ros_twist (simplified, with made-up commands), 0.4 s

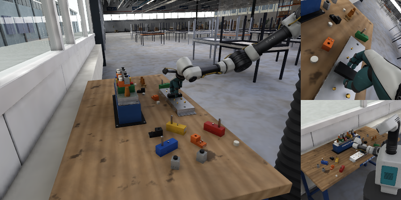R 333 -693 930, 0 0 -100, -50 -87 0, 37, tips 15 21 124, 24 73 125, 6 73 125, -10 41 64, -22 39 58. Base. Camera 1155 8 1327, -62 -69 -37, -74 67 -4

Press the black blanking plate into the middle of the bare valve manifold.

twist: {linear: {x: 0.000, y: 0.000, z: 0.000}, angular: {x: 0.00, y: 0.00, z: 0.00}}
gripper: {position: 0.023}
thumb: {thumb_x: 0.001, thumb_y: 0.018, thumb_z: -0.002}
index: {index_x: -0.001, index_y: -0.012, index_z: -0.001}
middle: {middle_x: 0.000, middle_y: -0.012, middle_z: -0.001}
ring: {ring_x: 0.000, ring_y: -0.002, ring_z: 0.004}
little: {little_x: 0.000, little_y: 0.000, little_z: 0.000}
cmd_vel: {linear: {x: 0.000, y: 0.000}, angular: {z: 0.000}}
